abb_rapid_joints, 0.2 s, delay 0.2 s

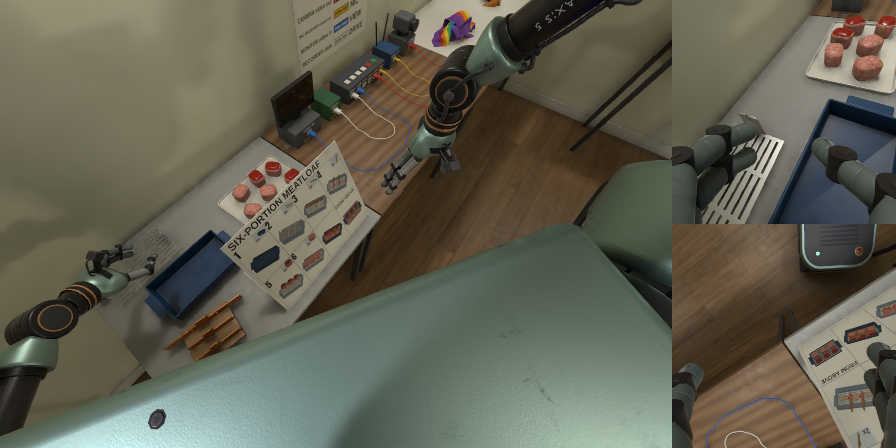R joints -34 146 125 -62 31 128, 401 -327 332, 0 0 -100, 0 100 0, 126, tips 0 -75 146, 12 74 147, -12 74 147. L joints -16 44 101 66 -33 46, 514 367 181, 72 -31 -61, -52 -84 -18, 44, tips 0 31 145, 12 -30 147, -12 -30 147. Torso joints 876. Base. Camera 113 -22 818, 43 -16 -89, -35 -94 0
T_ROB_R: MoveAbsJ [-34.1,146.5,125.3,-62.2,31.1,128.0], vmax, fine, tool0;
T_ROB_R: g_MoveTo 126.1;
T_ROB_R: Set_thumb [0.0,-74.9,145.6];
T_ROB_R: Set_index [11.5,73.6,146.7];
T_ROB_R: Set_middle [-11.5,73.6,146.7];
T_ROB_L: MoveAbsJ [-16.3,44.0,100.6,66.1,-32.6,46.2], vmax, fine, tool0;
T_ROB_L: g_MoveTo 43.7;
T_ROB_L: Set_thumb [0.0,31.2,145.4];
T_ROB_L: Set_index [11.5,-29.5,146.5];
T_ROB_L: Set_middle [-11.5,-29.5,146.5];
Set_torso [875.8];
Set_base [0.0,0.0,0.0];

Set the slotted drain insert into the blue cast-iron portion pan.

T_ROB_L: MoveAbsJ [-14.2,43.6,96.9,55.1,-33.0,65.3], vmax, fine, tool0;
T_ROB_L: g_MoveTo 44.1;
T_ROB_L: Set_thumb [0.0,31.5,145.6];
T_ROB_L: Set_index [11.5,-29.9,146.6];
T_ROB_L: Set_middle [-11.5,-29.9,146.6];
